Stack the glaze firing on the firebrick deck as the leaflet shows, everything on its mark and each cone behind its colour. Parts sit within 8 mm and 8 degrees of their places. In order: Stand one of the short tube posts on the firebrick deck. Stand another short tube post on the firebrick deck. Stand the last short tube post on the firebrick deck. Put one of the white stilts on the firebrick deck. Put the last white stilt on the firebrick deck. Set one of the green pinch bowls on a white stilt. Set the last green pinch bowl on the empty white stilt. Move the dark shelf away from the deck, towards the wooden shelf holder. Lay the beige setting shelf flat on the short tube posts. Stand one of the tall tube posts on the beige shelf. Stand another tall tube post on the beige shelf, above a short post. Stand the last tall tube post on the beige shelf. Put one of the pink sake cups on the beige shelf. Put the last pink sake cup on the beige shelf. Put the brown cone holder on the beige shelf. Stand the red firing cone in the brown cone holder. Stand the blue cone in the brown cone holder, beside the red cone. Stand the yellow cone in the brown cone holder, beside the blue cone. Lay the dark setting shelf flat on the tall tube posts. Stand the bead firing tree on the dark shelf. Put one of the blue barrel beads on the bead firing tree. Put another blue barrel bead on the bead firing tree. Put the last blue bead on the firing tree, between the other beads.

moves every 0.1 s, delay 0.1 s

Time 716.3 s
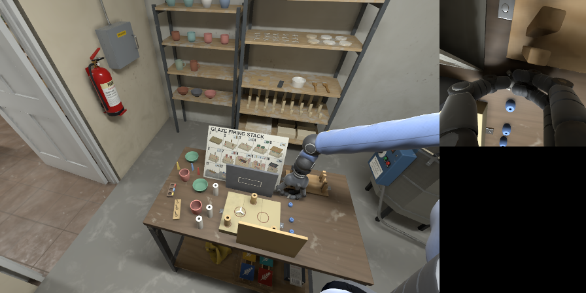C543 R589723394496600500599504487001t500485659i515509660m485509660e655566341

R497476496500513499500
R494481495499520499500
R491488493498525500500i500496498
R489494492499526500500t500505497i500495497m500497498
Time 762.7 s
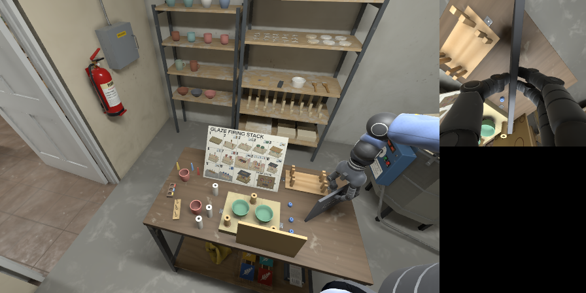C543 R626683372501600500545500411005t500486676i515513678m485513678e684556293

R499494498
hold
R499495499i500479490m500479490
hold
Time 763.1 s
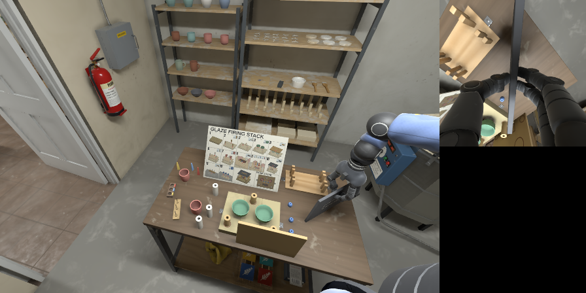C543 R626683372501600500545500411005t500486676i515513678m485513678e684556293

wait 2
R499499499t500513495i500489496m500489496
Rt500499500i500499500m500499500
R499498498t500498500i500502500m500502500
Rt500498500i500503500m500503500
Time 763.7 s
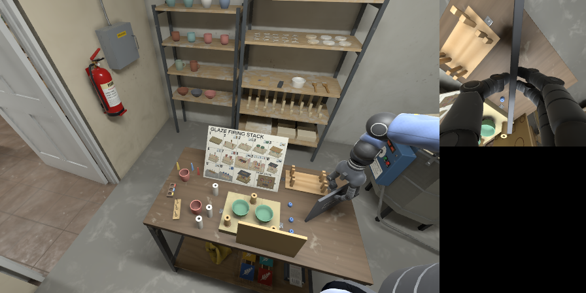C543 R626683373501600501546500411007t500484677i515514678m485514678e684556293

Rt500498500i500504500m500504500
Rt500493500i500508500m500508500
Rt500488500i500511500m500511500
hold
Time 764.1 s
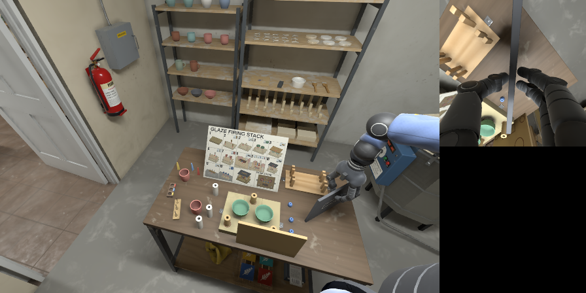C543 R626683372501600501545500411018t500479677i515520678m485520678e684556293

Rt500494500
hold
Rm500501500
hold
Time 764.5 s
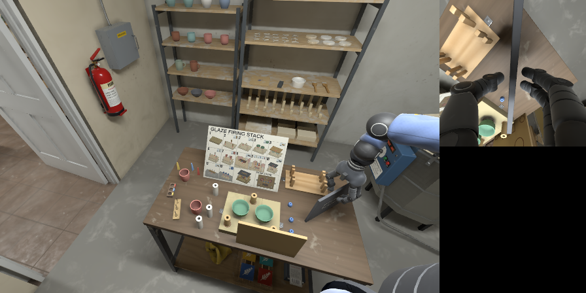C543 R626683372501600501545500411033t500471677i515527678m485527678e684556293

hold
hold
hold
hold
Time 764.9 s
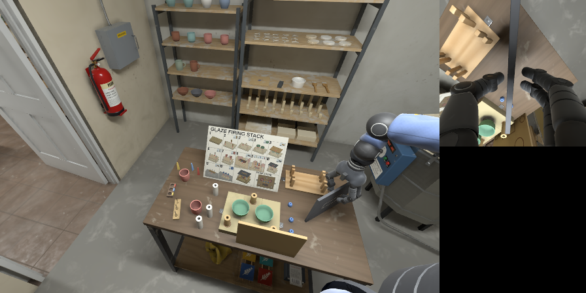C543 R626683372501600500545500411033t500471677i515527678m485527678e684556293

R499488499t500492500i500508500m500508500
R499476498t500483500i500517500m500517500
R496467497500497499500t500476500i500524500m500524500
R490464495498493498500t500474500i500527500m500527500
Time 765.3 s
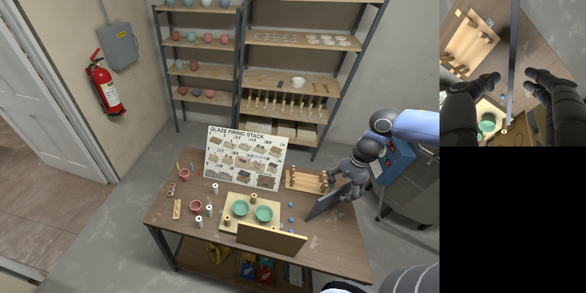C543 R626677372501600501546500411054t500461677i515537678m485537678e685556291

R478471492496485496500t500475500i500525500m500525500
R469482489494478495500
R469491490493478495500
R474495491493482496500
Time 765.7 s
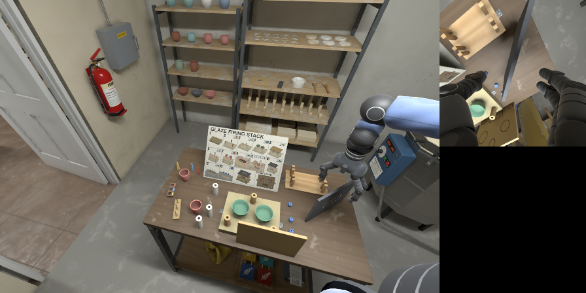C543 R617667369506600496566493425108t500433677i515564679m485564679e683554297

R477497491494484497500e487490528
R474496488494482497500e483482533
R469495487492478497500e478475542
R464494486490474497500e471474549
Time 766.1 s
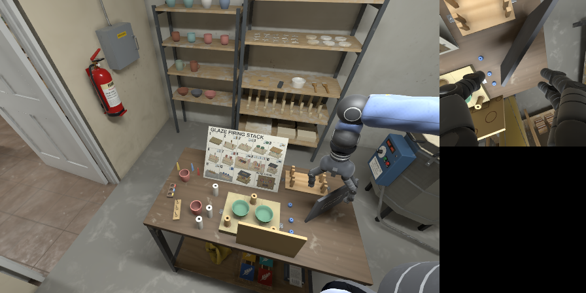C543 R606667364513599490583484446111t500432677i515566678m485566678e677549311

R462494487489473497500e464475553
R462495486488474498500e461480551
R462496485487474499500e457482550
R462496484487474499500e454485549
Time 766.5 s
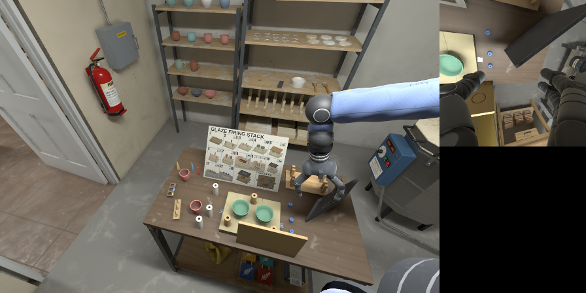C543 R592664358523596482596474486111t500432677i515566678m485566678e662537334

R462495485486475500500e452488546
R462495485485475501500e451492542
R462496485485475501500e449494540
R462496484485476502500e449495536
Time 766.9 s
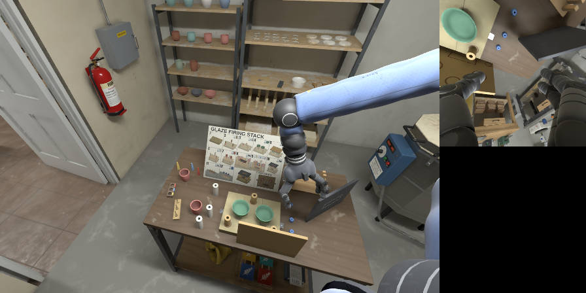C543 R577663352533591474592475529111t500432677i515566678m485566678e640531354

R461496484484477502500e448497534
R462496484483477503500e446499531
R463496485483477503500e449501527
R463496485482478504500e448503524
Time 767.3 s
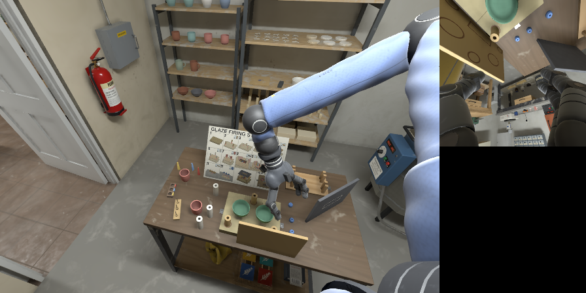C543 R561661345541585466576489564111t500432677i515566678m485566678e616529370

R463496484481479504500e447503522
R464498485482480504500e444498519
R468503486484482504500e439490515
R476507490488487503500e447485511
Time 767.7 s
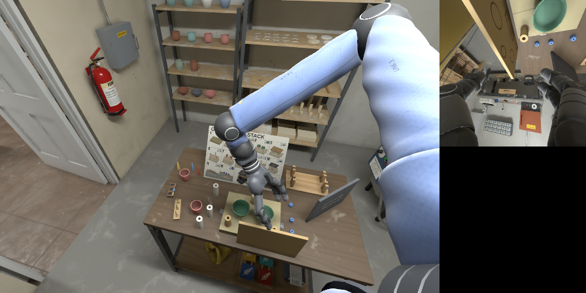C543 R547660339549577460551512585111t500432677i515566678m485566678e591528380

R485512494492493502500e463493507
R494512496496497502500e484503503
R499506498
R500500499
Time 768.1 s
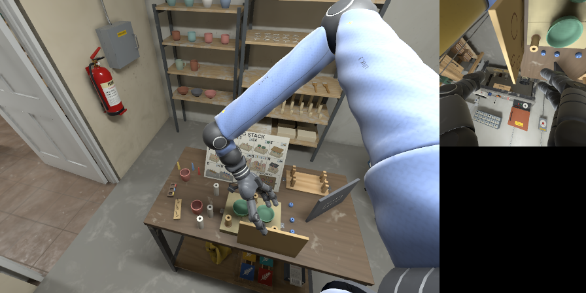C543 R542665337552574457541523588111t500432677i515566678m485566678e574526383

hold
hold
hold
hold
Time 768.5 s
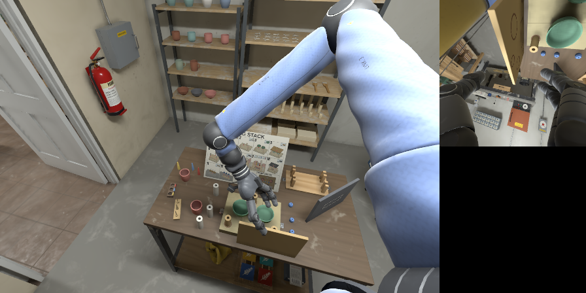C543 R542665337551574457542523588111t500432677i515566678m485566678e574526383

R499500498
hold
hold
hold
Rt500492500i500480501m500480501
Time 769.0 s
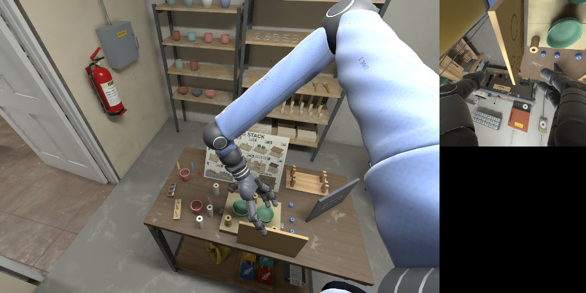C543 R542666337551574457542523588111t500432677i515566678m485566678e574526383

hold
Ri500480500m500480500
Ri500480498m500480498
Ri500480497m500480497
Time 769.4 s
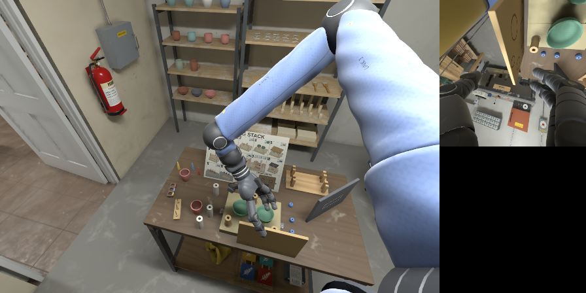C543 R542665337551574457542523588100t500425677i515548679m485548679e574526383

Rt500499499i500481496m500481496
Rt500498500i500481495m500481495
Ri500482494m500482494
Ri500482493m500482493
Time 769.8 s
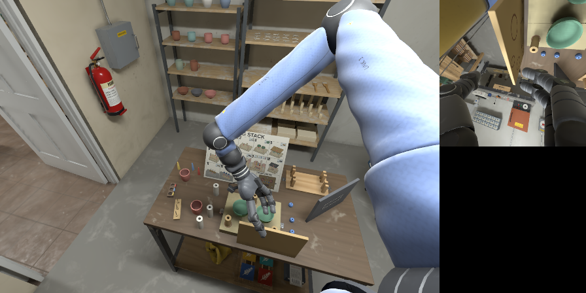C543 R542665337551574457542523588079t500423676i515525675m485525675e574526383

Ri500483492m500483492
Ri500483491m500483491
Ri500484491m500484491
R500500499i500485490m500485490
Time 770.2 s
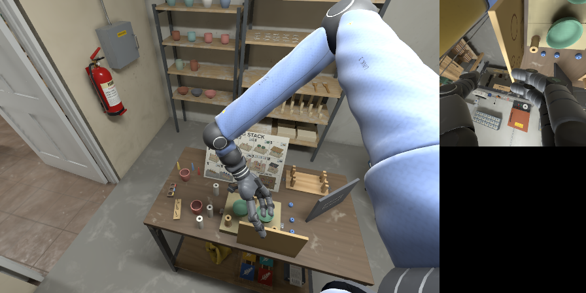C543 R542665337551574457542523588060t500422677i515504666m485504666e574526383

R500504500i500486489m500486489
R501510501i500489491m500489491
R502516502
R501520502t500502500
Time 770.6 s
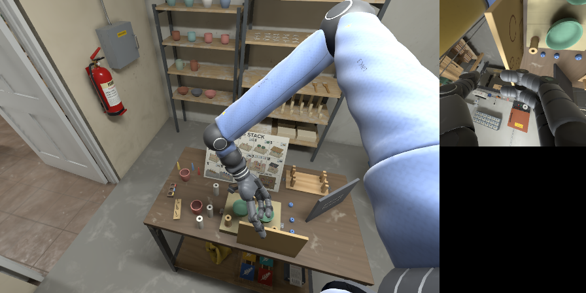C543 R542668337551574457542523588042t500422677i515487654m485487654e574528384

R500521501i500499499m500499499
R499522499
R499522498
R499521497
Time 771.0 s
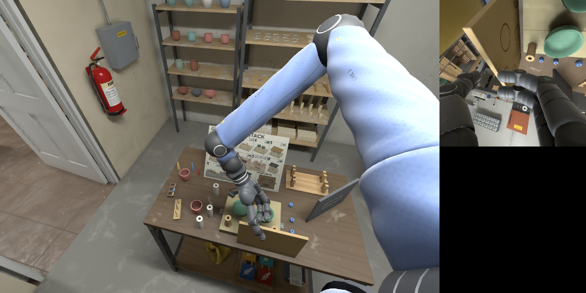C543 R543677338551574456542523588037t500424677i515484652m485484652e572536385

R499518497
R499515497t500502500e493512501
R499511498t500503499
R499508498t500502499
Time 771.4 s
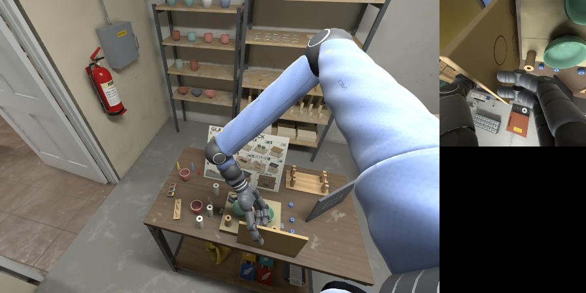C543 R543686338551574457542523588037t500424677i515484652m485484652e569542386

R499504498t500501499
Rt500502499
hold
Rt500502500
Rt500503500
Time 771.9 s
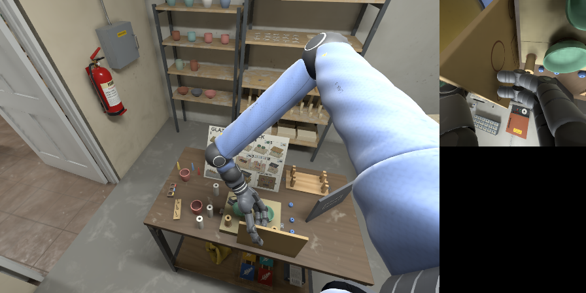C543 R543689338551574457542522588032t500429675i515484652m485484652e568544386

Rt500515502
Rt500526503
Rt500526503
Rt500526501
Rt500526498
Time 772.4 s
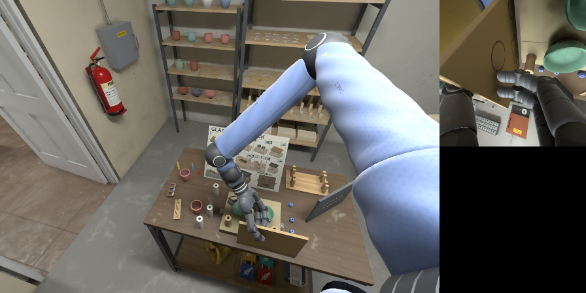C543 R543689338551574457542522588011t500450678i515484652m485484652e568544386

Rt500525497
Rt500525496m500498499
Rt500525496i500497498m500495498
Rt500525496i500494496m500492496
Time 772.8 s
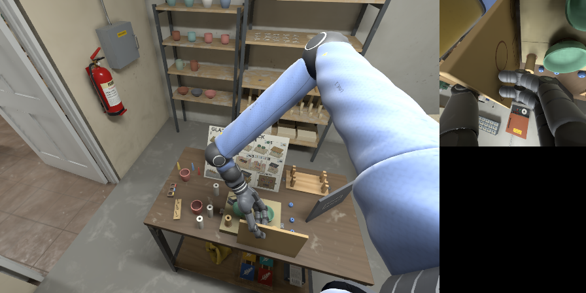C543 R542688338551574457542523588002t500462680i515486653m485487653e569544386

Rt500525495i500491494m500489494
Rt500526495i500489492
hold
R502501498
R502499498502500500500i500497496m500496496
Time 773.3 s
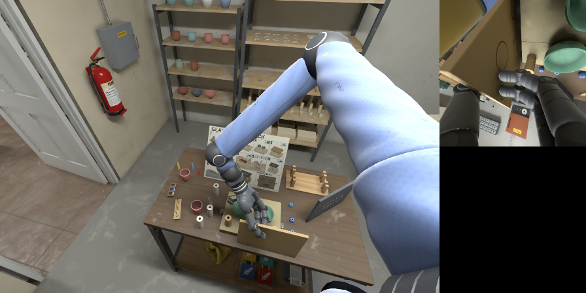C543 R542688338551574456542524588002t500462681i515486654m485487654e569544386

R501497498502500502500i500495494m500494494
R501494498502500504500i500493491m500492491
R501490499503500506500i500489489m500488488
R500487499503499508500i500488487
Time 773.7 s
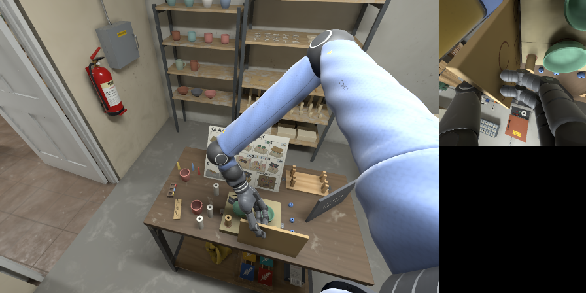C543 R543687337548576457541524588001t500465682i515489655m485489655e572542386

R498485499503499509500i500488488m500488488
R499484499503500509500
R499485499502500510500
R500486499502500510500
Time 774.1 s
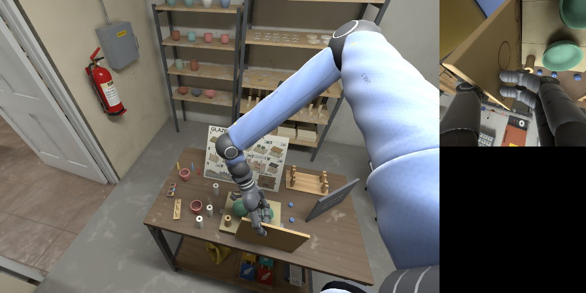C543 R542683337539584461538524589001t500465682i515488653m485488654e584536383

R501487499502500510500e546497485
R501487499502500510500e552507482
R502486500502500510500e550506480
R501486499502500510500
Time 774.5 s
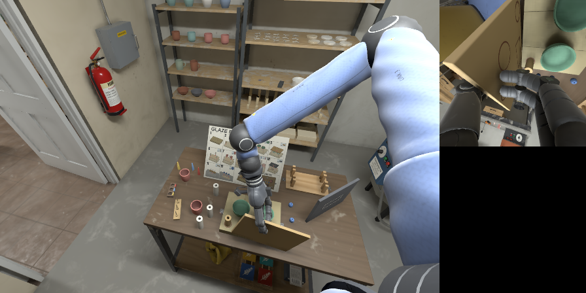C543 R542678337526590464534526590001t500465682i515488653m485488654e603535377

R501488499502500510500e547503478
R501489498502500510500e548509476
R503489498502500509500e544509475
R502484499e530500482
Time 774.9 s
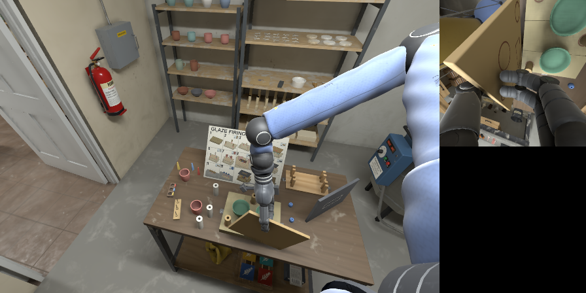C543 R542675337513594467530528591001t500465682i515488653m485488653e621537369

R500480499500500502500
R497479499
R498484499
R499488500
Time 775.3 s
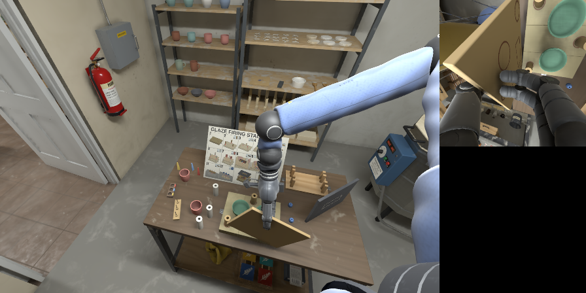C543 R542669337508595469528528592001t500465682i515488653m485488653e628536364

hold
hold
hold
hold
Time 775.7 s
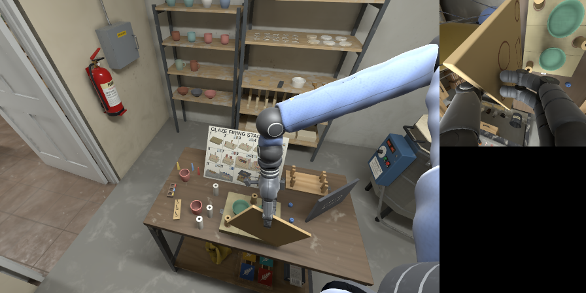C543 R543667337508595469528528592001t500465682i515488653m485488653e629535363

hold
R498490498
R497484498500501499500
R493479499501505499500
R488479500502510499500
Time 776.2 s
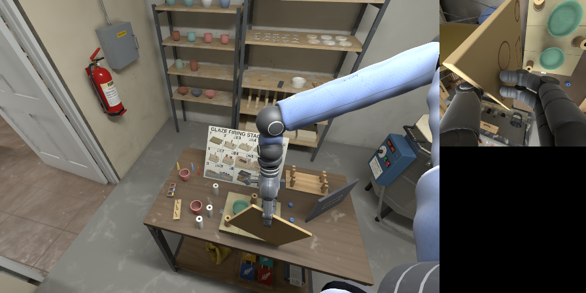C543 R542665337508595469529528592001t500465682i515488653m485488653e629533363

R483481502503515498500e501492498
R480485503504520497500e498493500
R479489505505523497500e496495501
R479490506506524496500e492496504
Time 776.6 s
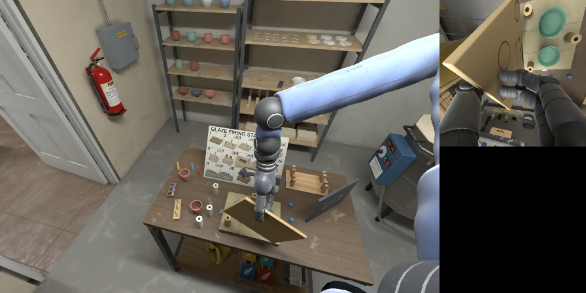C543 R536658338504596473549522585001t500465682i515488653m485488653e628529363

R482491507506525495500e490496505
R486493508506525494500e490496505
R490494508506524493500e488495506
R492494507506524492500e482494508
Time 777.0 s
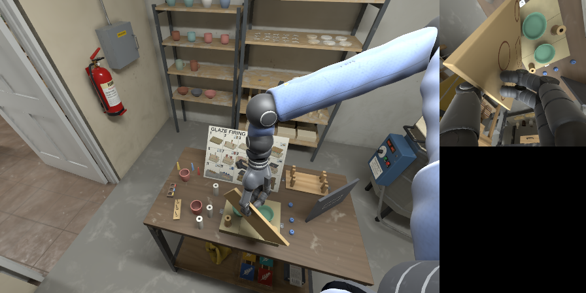C543 R529656342503598480578510562001t500465682i515488653m485488653e622527366

R492493505505524491500e478493510
R492493504505524490500e476493511
R494493504504524490500e475494510
R495494504503524489500e475494510
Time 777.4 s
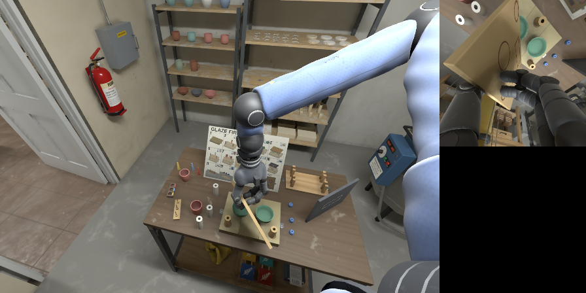C543 R526655345510598486595495530001t500464682i515487652m485487653e612525371

R495494504501524489500e472488508
R496495505500523488500e469480507
R498494506500523488500e473485506
R500495507499523488500e482495505
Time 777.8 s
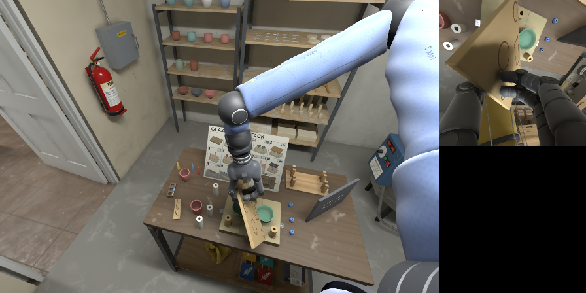C543 R525654348521596482597478495001t500463683i515487652m485487653e598519375

R503498507497523488500e489504505
R506499508496523488500e492504504
R507500509495523488500e488496503
R507500510494523489500e488495502
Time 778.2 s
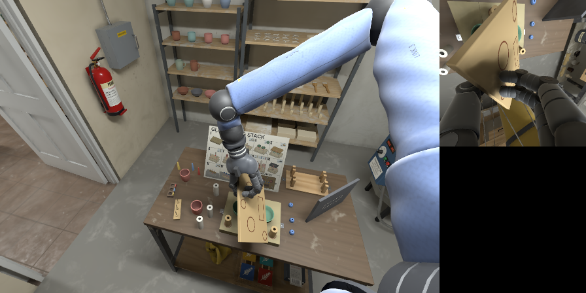C543 R527655351529591470584461463001t500463683i515486652m485487652e593519377

R507499510493523489500e496503502
R508500510493523490500e502513502
R510502510492523490500e507517502
R511503510490524491500e508520502
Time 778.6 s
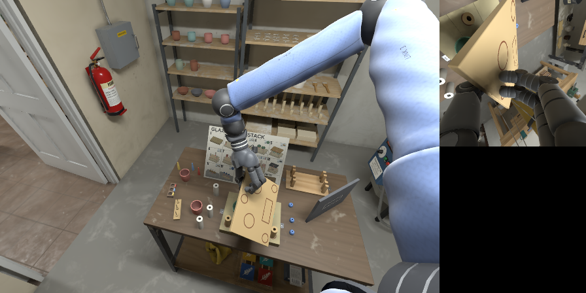C543 R531656356529582451560445442001t500462683i515486652m485486652e591520378

R512504510489524492500e510522501
R512505509489523493500e508515500
R512505508488523494500e506511500
R511504508487523495500e511514499
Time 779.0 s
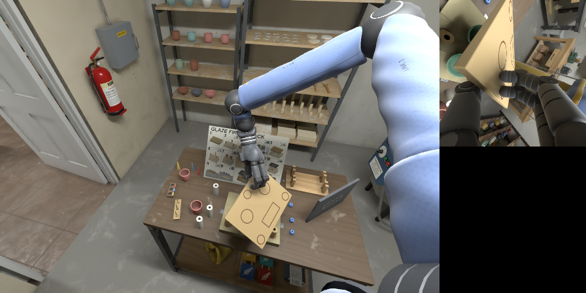C543 R536659360516571431531430435003t500461683i515486652m485486652e597528377

R511504507487523496500e516524498
R512505506487523497500e521528496
R512505507486524499500e525528494
R512506506486524500500
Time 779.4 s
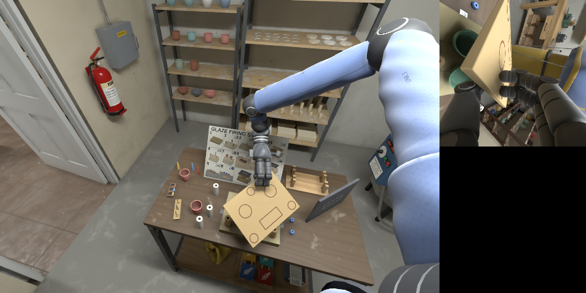C543 R541662363494557418506418443004t500459683i515486652m485486652e606537375

R512505506486523501500
R511505505486523502500
R510505504487523504500
R510506504486524505500
